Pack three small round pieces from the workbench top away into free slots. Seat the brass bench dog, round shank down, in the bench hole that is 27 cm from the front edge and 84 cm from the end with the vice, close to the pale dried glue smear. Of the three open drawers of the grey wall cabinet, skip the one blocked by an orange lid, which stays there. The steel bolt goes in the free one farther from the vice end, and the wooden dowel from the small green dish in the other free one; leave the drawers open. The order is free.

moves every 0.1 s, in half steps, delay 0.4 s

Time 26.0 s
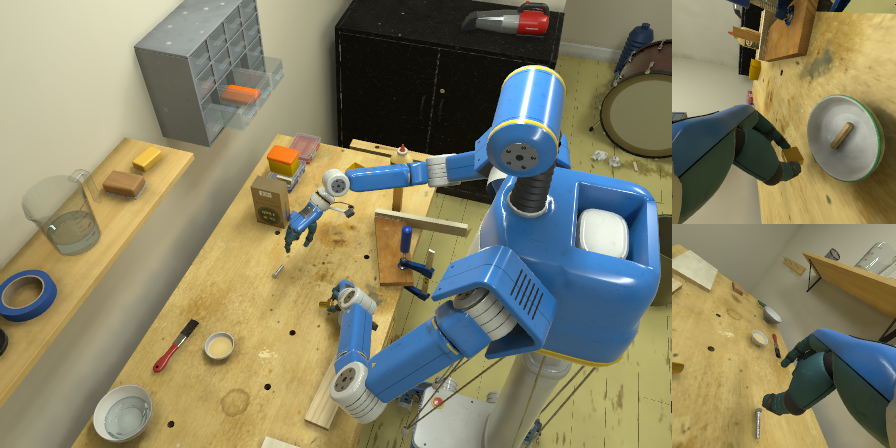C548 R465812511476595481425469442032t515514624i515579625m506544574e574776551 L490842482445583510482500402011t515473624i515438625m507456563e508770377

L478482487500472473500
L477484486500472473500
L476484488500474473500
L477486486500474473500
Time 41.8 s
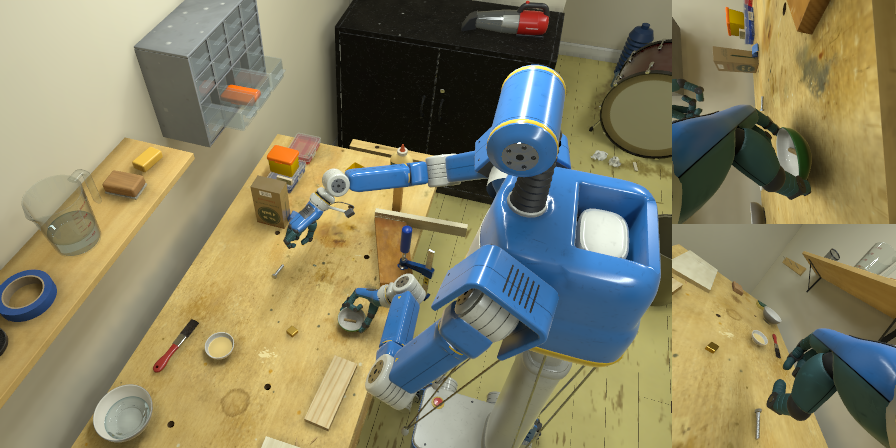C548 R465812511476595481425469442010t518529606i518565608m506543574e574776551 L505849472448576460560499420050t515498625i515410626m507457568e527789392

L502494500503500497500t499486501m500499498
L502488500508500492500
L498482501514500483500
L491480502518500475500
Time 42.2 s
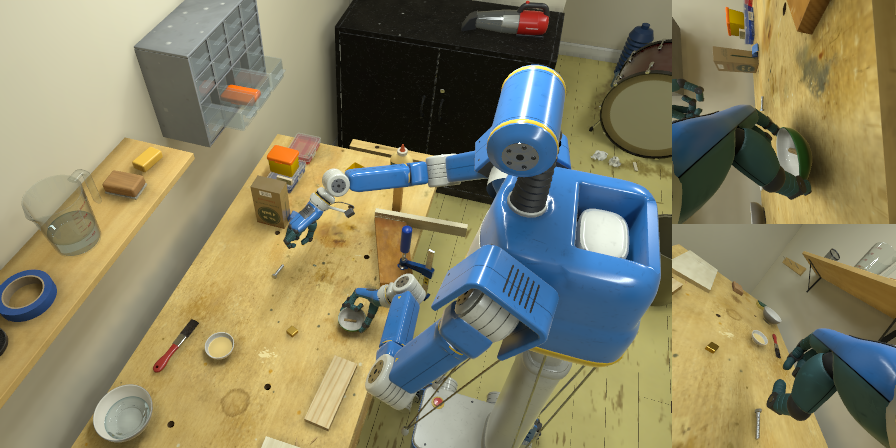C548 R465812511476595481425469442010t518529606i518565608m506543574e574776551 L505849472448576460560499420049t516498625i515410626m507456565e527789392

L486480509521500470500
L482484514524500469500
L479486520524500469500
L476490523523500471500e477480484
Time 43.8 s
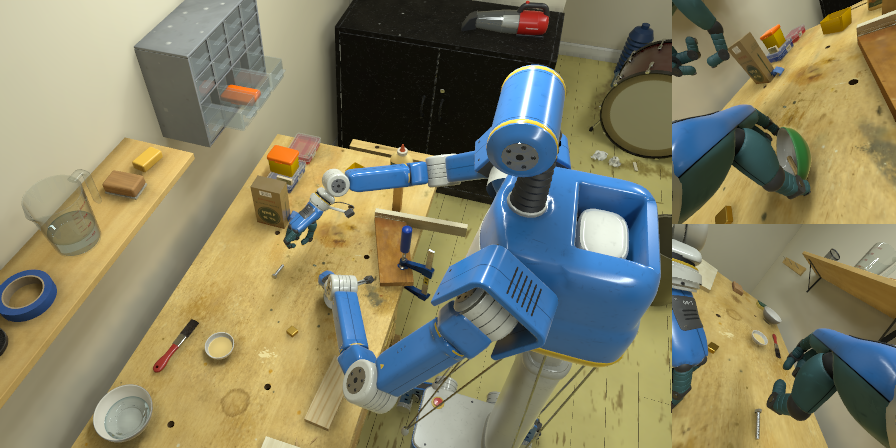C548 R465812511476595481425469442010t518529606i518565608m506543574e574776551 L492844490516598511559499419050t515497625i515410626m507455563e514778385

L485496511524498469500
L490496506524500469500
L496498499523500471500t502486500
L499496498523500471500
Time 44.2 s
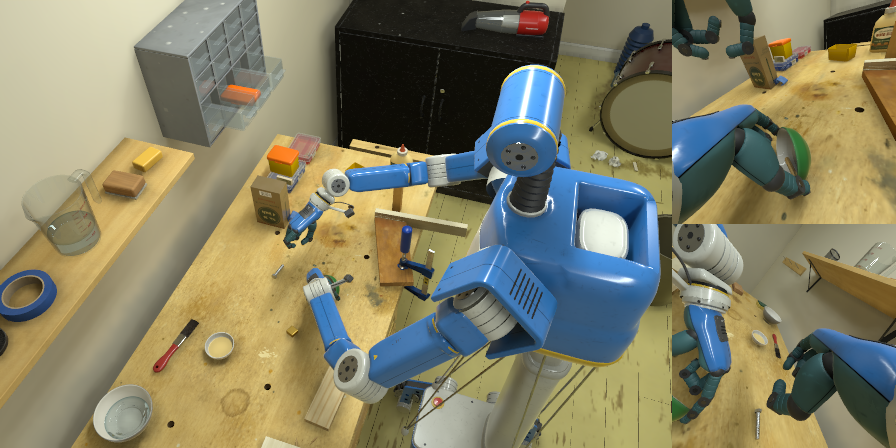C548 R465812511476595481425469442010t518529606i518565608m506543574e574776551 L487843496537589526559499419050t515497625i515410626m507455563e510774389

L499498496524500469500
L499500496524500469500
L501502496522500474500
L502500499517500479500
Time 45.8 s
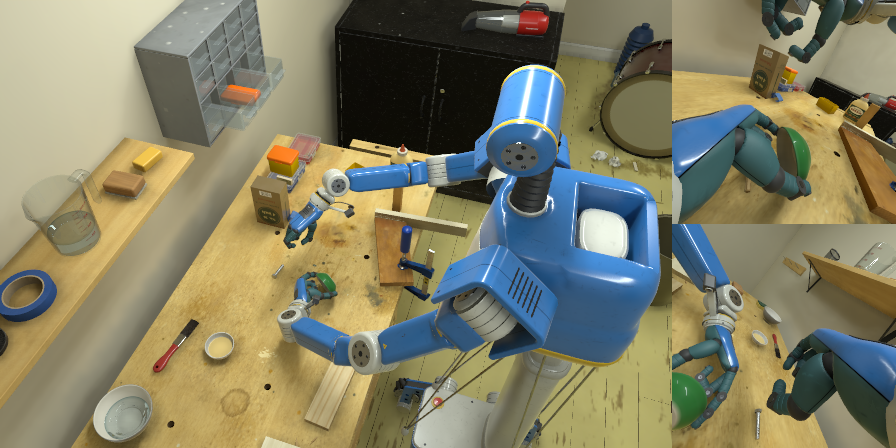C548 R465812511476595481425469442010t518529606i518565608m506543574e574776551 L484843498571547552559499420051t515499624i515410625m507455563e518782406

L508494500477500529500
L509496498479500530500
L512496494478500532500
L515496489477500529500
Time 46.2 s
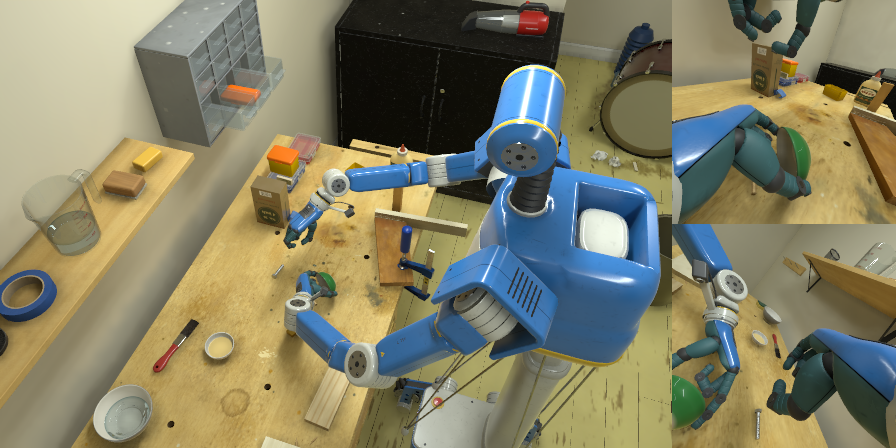C548 R465812511476595481425469442010t518529606i518565608m506543574e574776551 L485842499561565545559500420051t515499624i515410625m507455563e515780397

L518494486477502529500
L519496480479502530500
L520496478478500532500
L520498476476498531500
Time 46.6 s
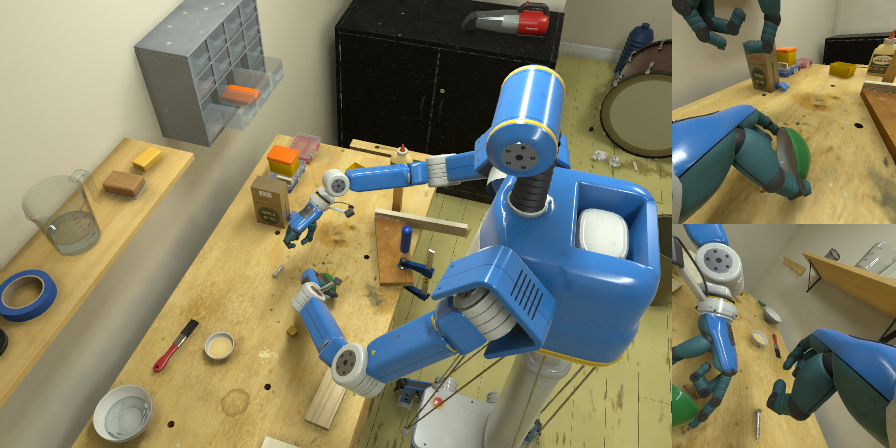C548 R465812511476595481425469442010t518529606i518565608m506543574e574776551 L485843498544584532560500420051t515499624i515410625m507455563e508772391

L520498474476500531500
L521500472478500532500
L523500471478500532500
L523500471476500531500e510510502
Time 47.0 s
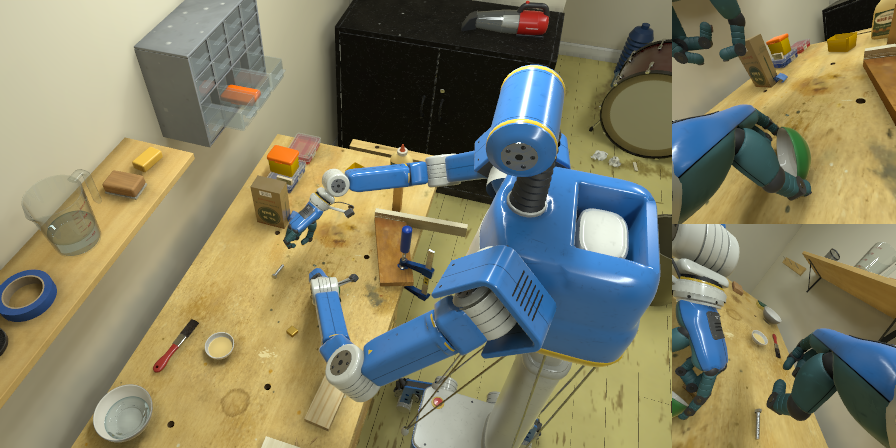C548 R465812511476595481425469442010t518529606i518565608m506543574e574776551 L488843494525595518559499419051t516499624i515410625m507455563e506770388

L523500471476500531500t499485501e506508508
L523502473476500531500
L522504474476500531500
L522504476476500531500t500483500i501516500
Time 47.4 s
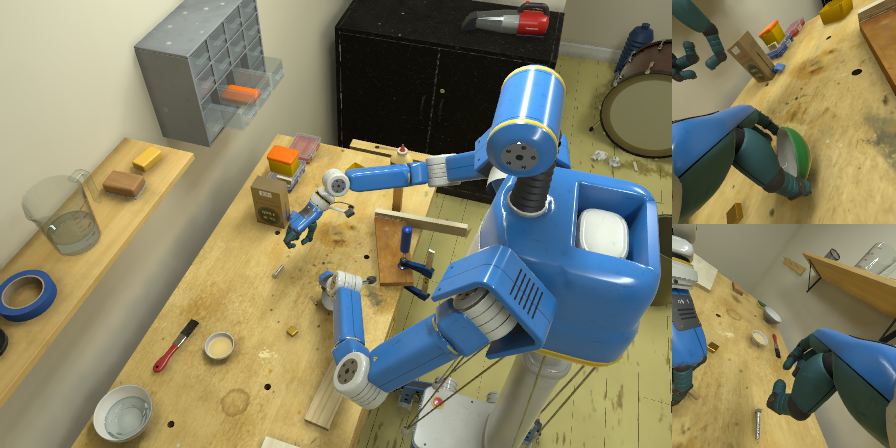C548 R465812511476595481425469442010t518529606i518565608m506543574e574776551 L492844487503600502560500420051t516499624i515410625m507455563e510774386

L522504478476500531500
L517506481476500531500
L514508485477500529500
L513512489477500529500
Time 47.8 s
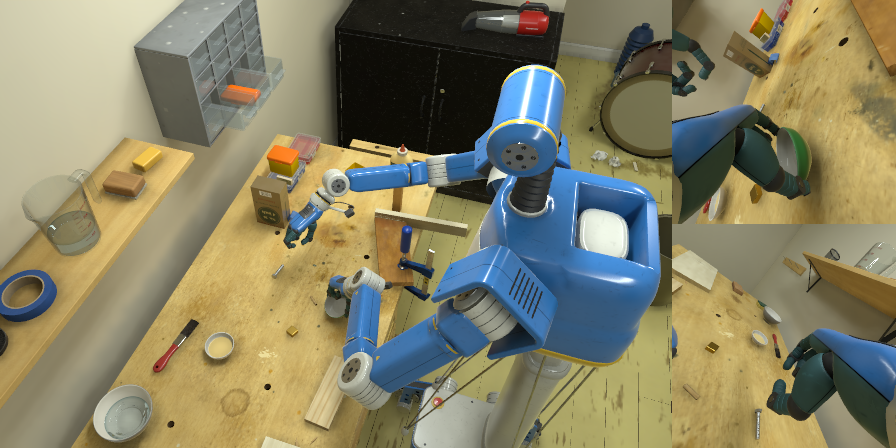C548 R465812511476595481425469442010t518529606i518565608m506543574e574776551 L495845481480597485560500420050t515498625i515410626m507455563e512777387

L510514494481500526500
L507516497487502520500
L504510499491500510500e503502521
hold
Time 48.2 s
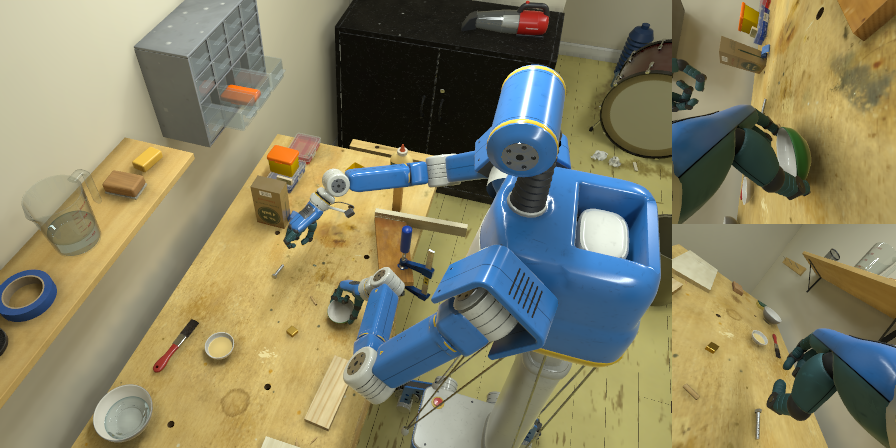C548 R465812511476595481425469442010t518529606i518565608m506543574e574776551 L498846477460586469560500420050t515498625i515410625m507455563e515780393

hold
Lt502483500
hold
Re496488509
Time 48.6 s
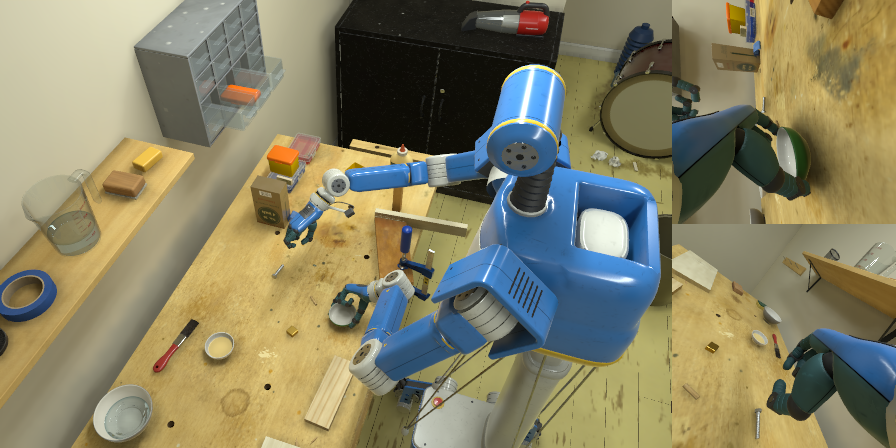C548 R465812511476595481425469442010t518529606i518565608m506543574e574776551 L498849476448576461560500420051t514498624i515410625m507455563e518783399

Re492470527
R500496498e487454538
Re485448540
Re484446535
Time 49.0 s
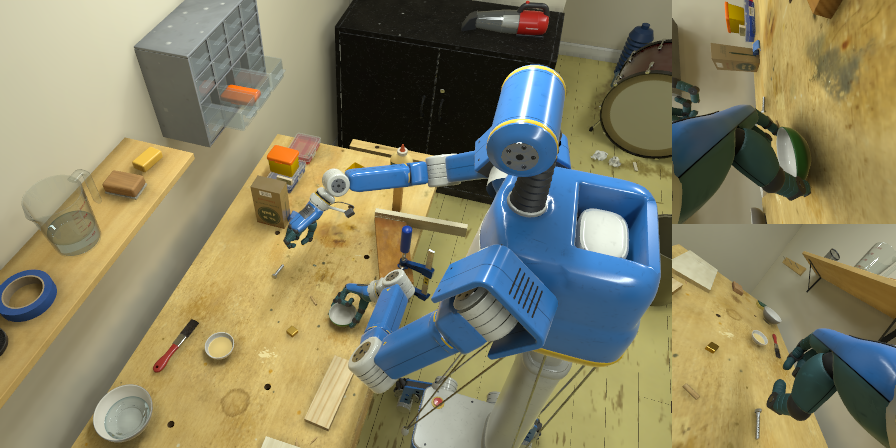C548 R465812511476595481425469442010t518529606i518565608m506543574e574776551 L498849476448576460560499420051t515498624i515410625m507455563e518782399

Re482446531
Re481446526
Re483456519
hold
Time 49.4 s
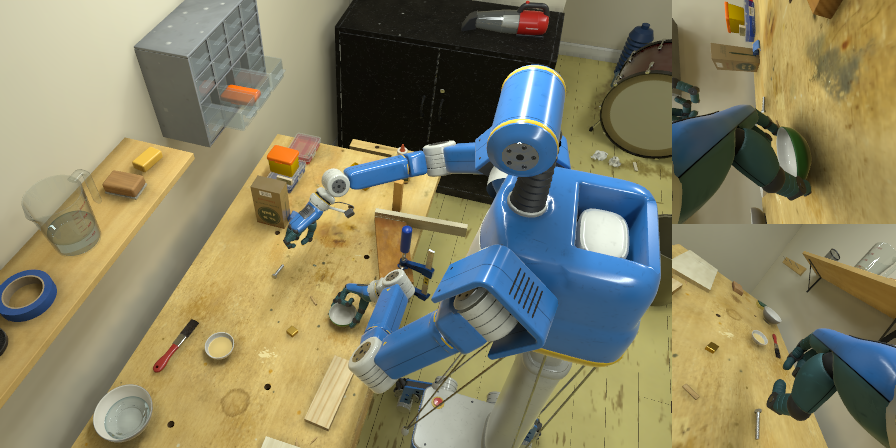C548 R465812511476595481425469442010t518529606i518565608m506543574e572767558 L498849476448576460560499420051t516498624i515410625m507455563e518782399

hold
hold
Lt500488500i501512500
Lt500496500i500503500
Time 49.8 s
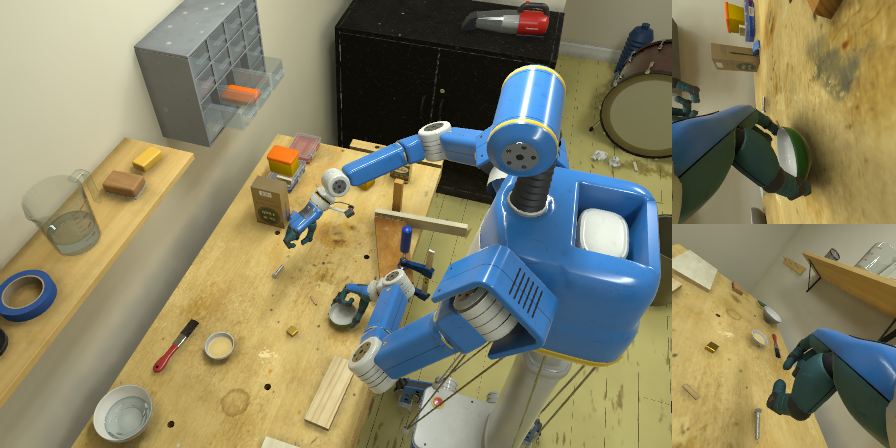C548 R465812511475595481425469442010t518529606i518565608m506543574e569757564 L498849476448576460560499420051t516498624i515410625m507455563e518782399

Lt500501500i500499500
Lt500503500i500497500
Lt500505500i500494500m500500501
Lt500511499i500488499m500501505
Lt500508499i500491499m500502507
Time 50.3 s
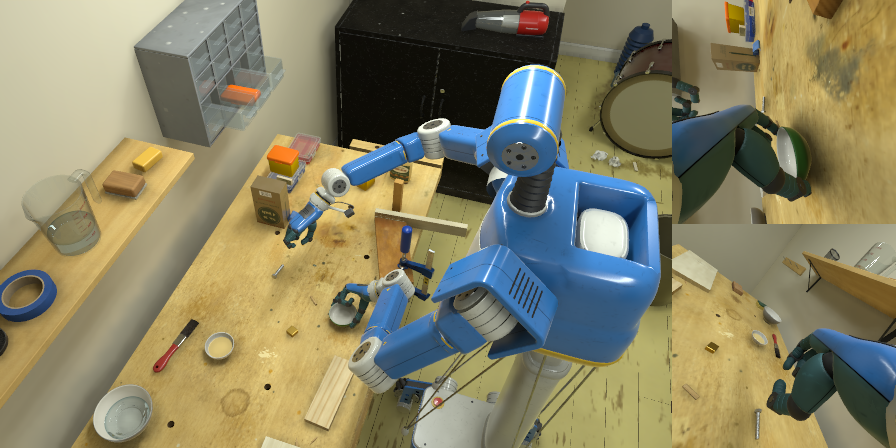C548 R465812511476595481425469442010t518529606i518565608m506543574e569756564 L498849476448576460560499420052t515499624i515409625m507455563e518782399

Lt500505500m500501507
Lm500500506
Lm500499504
Lm500499503
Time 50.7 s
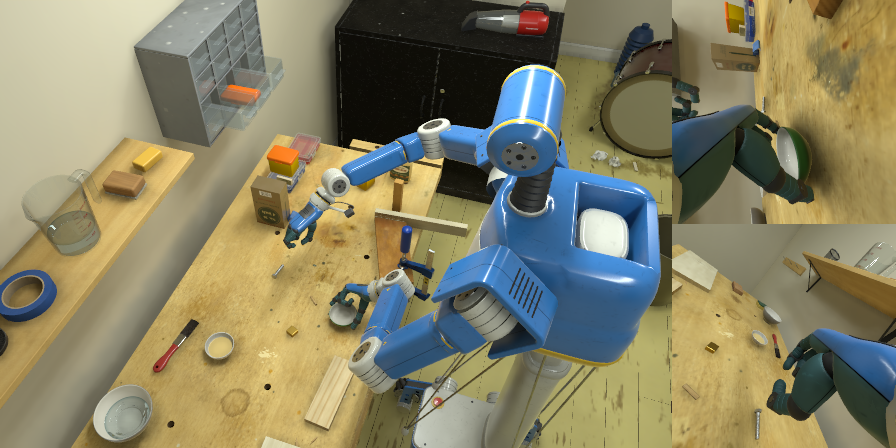C548 R465812511476595481425469442010t518529606i518565608m506543574e569756564 L498849476448576460560499420061t515505624i515402625m507456564e518782399

Lt500499500
hold
hold
hold
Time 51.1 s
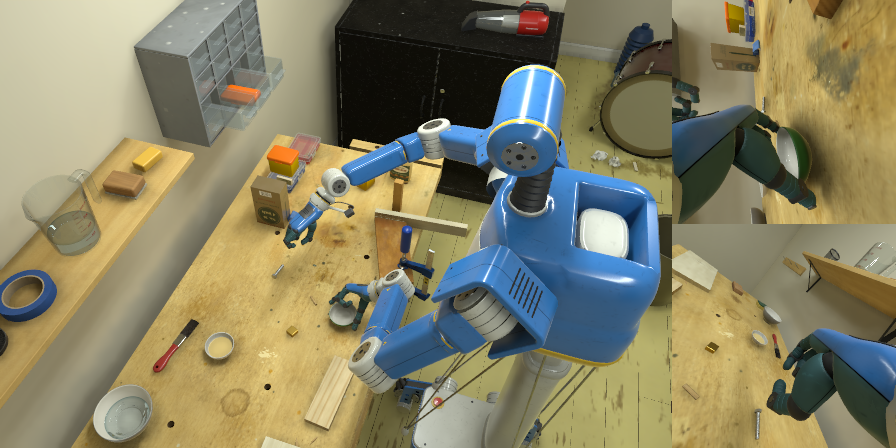C548 R465812511476595481425469442010t518529606i518565608m506543574e569756564 L498849476448576460560499420068t515510624i515397624m507457573e518782399

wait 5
L502492499
L508476502
L511454505
L511432507
L500422502502500499500
L467436484507494496500e470472472
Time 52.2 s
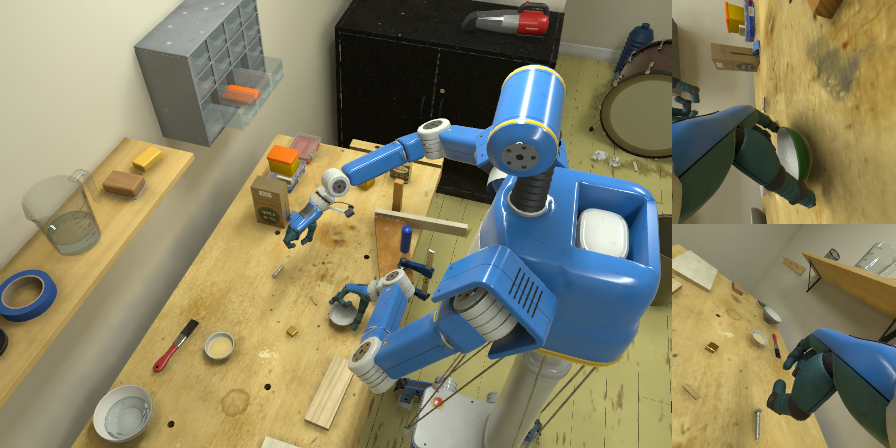C548 R465812511476595481425469442010t518529606i518565608m506543574e569756564 L499849476448576460560499420068t515509624i515397624m507456574e518782399

L433460462511490490500e467466449
L411482448515486487500e472468434
R501498496 L404494445518484486500e480470429
L405498443520484484500e484470435
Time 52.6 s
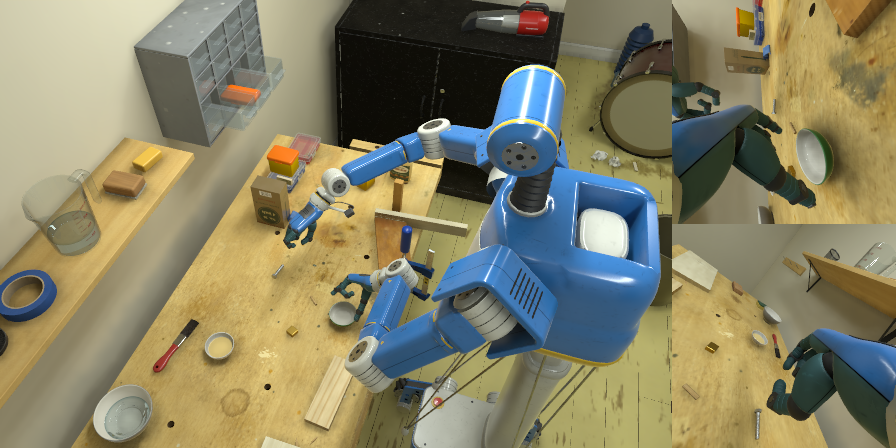C548 R465812511476595481425469442010t518529606i518565608m506543574e569756564 L500837477448576461560500420068t515509624i515397624m507456574e515780398

R503500495 L407498443520484484500e487468440
R510514484503502497500 L405498443518484484500
R518532469506504491500 L404500445518484486500
R524550452509506488500 L404500445520484486500
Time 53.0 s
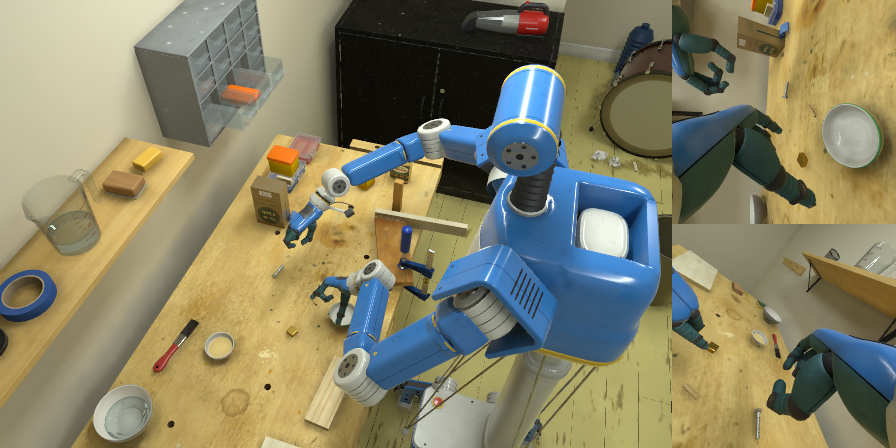C548 R465812511476595481425469442010t518529606i518565608m506543574e569756564 L486832470457583464566502425068t515509624i515397624m507456574e509774386

R528566443510508484500 L405500443520482484500
R529576439512510482500 L407498443520484484500
R528578441512510482500 L410498446518484486500
R524578450512508484500 L417498452515486487500e485474494
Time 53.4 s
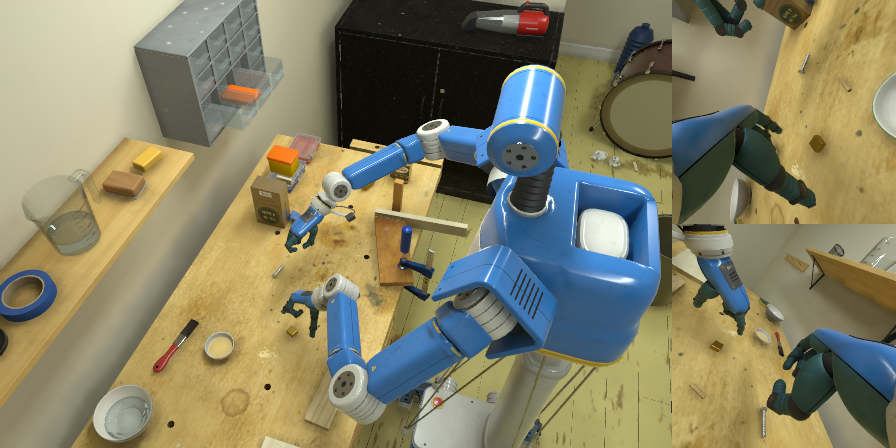C548 R467815508478596483423473442010t518529606i518565608m506543574e568757563 L464833458472592472575503434068t515509624i515397624m507456574e507767374

R521578464509508486500 L426498458515488489500e484476500
R511570480509506488500 L437498463512488491500
R506560491509506490500 L448498467510490492500
R502546499506504493500 L460496476510494494500
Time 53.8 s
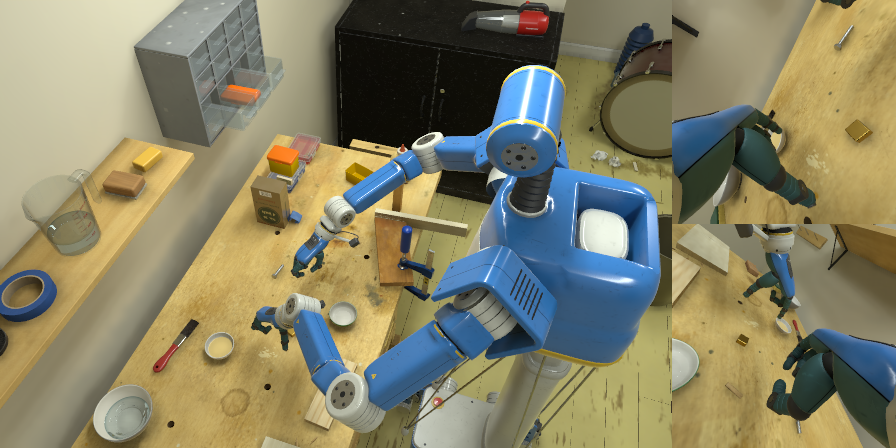C548 R472831497489599492417487446010t518529606i518565608m506543574e565765556 L445834447486598483583502444068t515509624i515397624m507456574e506762368

R502534500 L471496483507494496500
R502516500 L485496492
L498496500
R504496501500500500500
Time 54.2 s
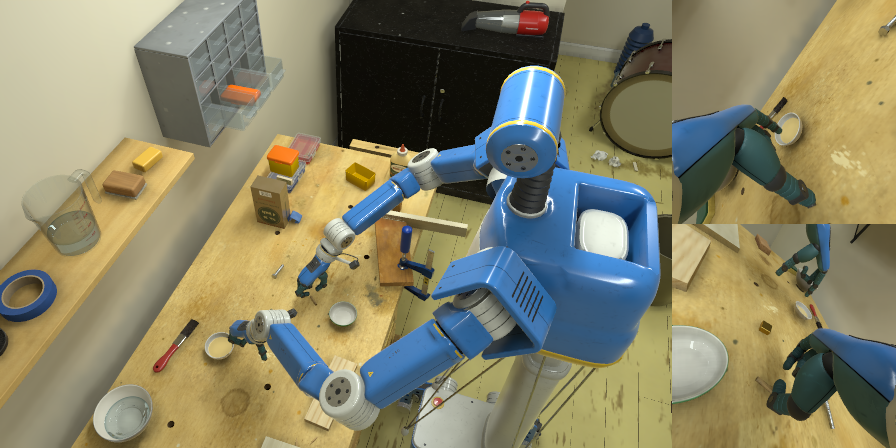C548 R475846492499600499414498449010t518529606i518565608m506543574e562771547 L431834439495599491588500452068t515509624i515397624m507456574e503758369

hold
hold
hold
hold
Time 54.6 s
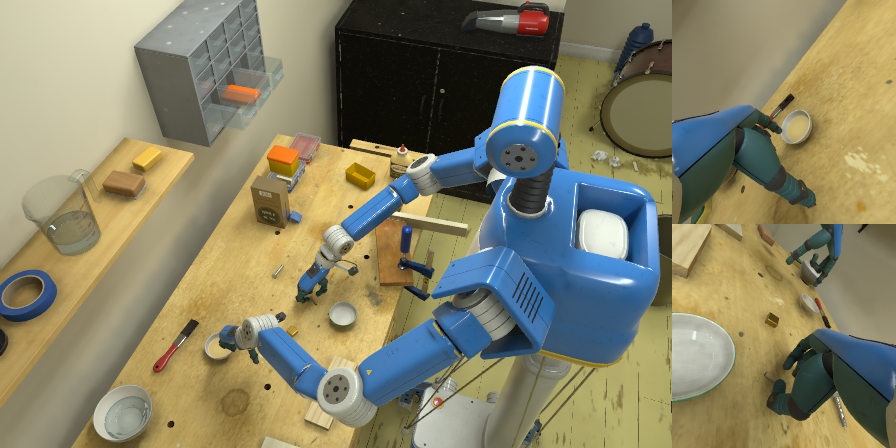C548 R475851491500600500413500450010t518529606i518565608m506543574e562773545 L427834437497600494589500454068t515509624i515397624m507456574e502757369

R501496502 L504498501
hold
hold
L503496503
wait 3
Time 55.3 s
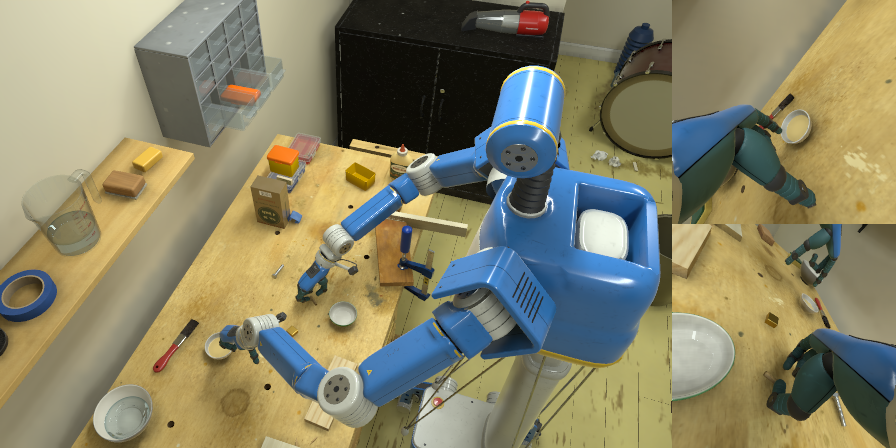C548 R475851492500600500413500450010t518529606i518565608m506543574e562773545 L427834437497600494589500454068t515509624i515397624m507456574e502758369

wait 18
Lt500501500i500499500
Li500498500
Lt500502500i500498500
Lt500502500i500499500
hold
hold
hold
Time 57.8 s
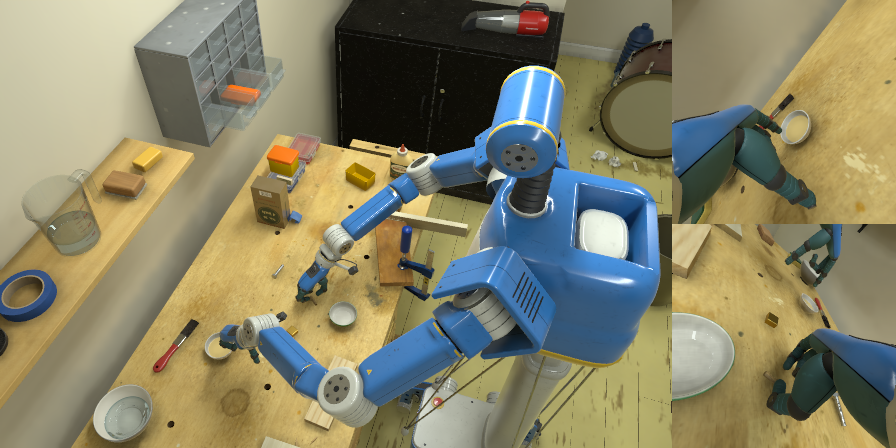C548 R475851492500600500413500450010t518529606i518565608m506543574e562773545 L427834437497600494589500454069t515510624i515396624m507456574e502758369

hold
hold
R503506503 Lt500490501i500506501
R503516503 Lt500484500i500513501
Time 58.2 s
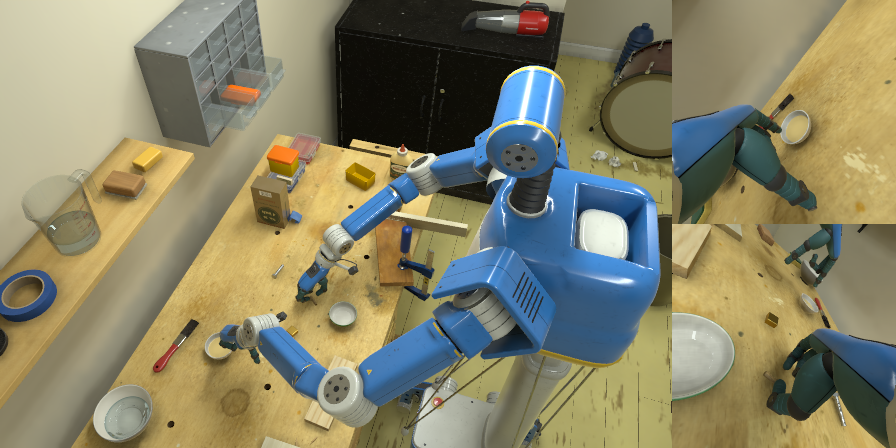C548 R475851492500600500413500450010t518529606i518565608m506543574e562773545 L427834437497600494589500454071t515512623i515396624m507456574e502758369

R505522503 Lt500484497i500512500
R504518501 Lt500487491i500507499
R504516501 Lt500487484i500508489
R502510500 Lt501489486i501512482
R502504500 Lt501489491i501511484
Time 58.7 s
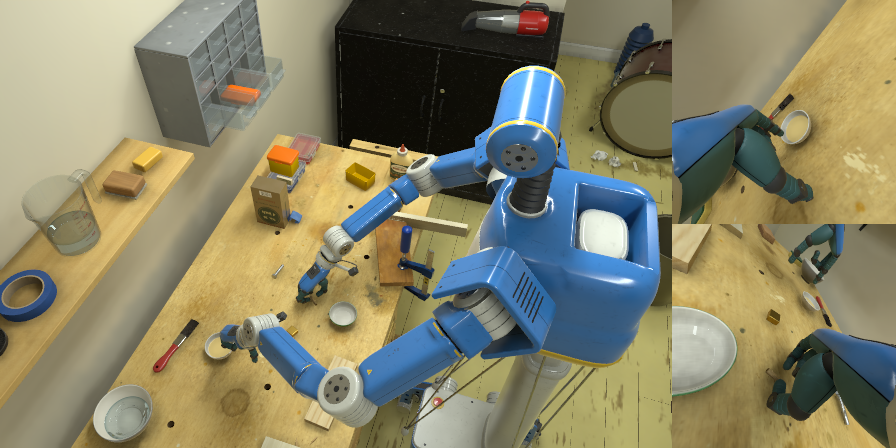C548 R475853492500600500413500450010t518529606i518565608m506543574e562773544 L427834437497600494589500454054t515500624i515406627m507456574e502758369

R502500500 Lt500496496i501509491
Lt500496499i500503498
Lt500499499
Lt500498500i500502499
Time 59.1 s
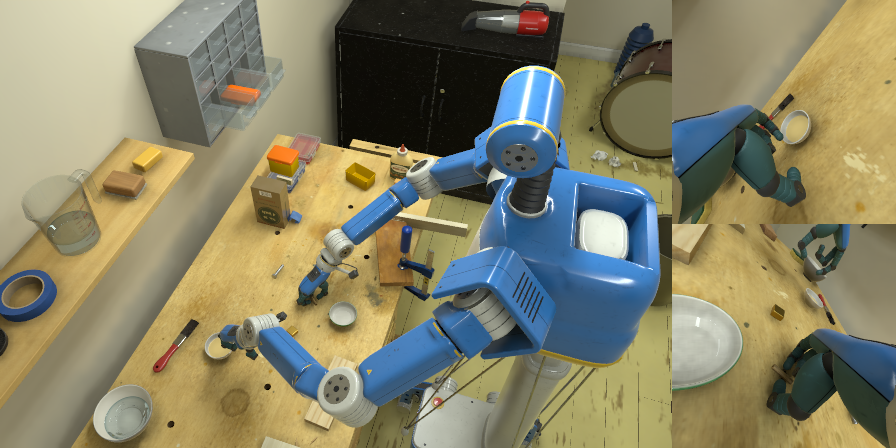C548 R475857492500600500413500450010t518529606i518564608m506543574e562775542 L427834437497600494589500454031t516484608i516421613m507456574e502758369

Rt500505500i500495500 Lt500501500
Lt500497499i501505498m500500498
Lt500494499i501508498m500500497
Ri500496500 Lt500499500i500501500m499500500
Rt500501500i501496501 Lt500502501i499497502m500500502
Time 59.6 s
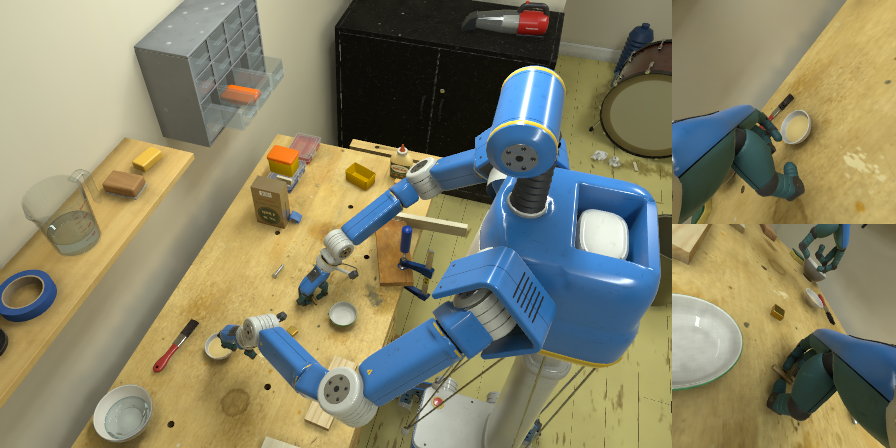C548 R475857492500600500413500450010t518529606i518564607m506543574e562775542 L427834437497600494589500454024t517480606i516425608m507456574e502758369

Rt500498500i501496500 Li499495502
Rt500496500i501496500 Lm500500501
Ri500495500
R504498501t500498500
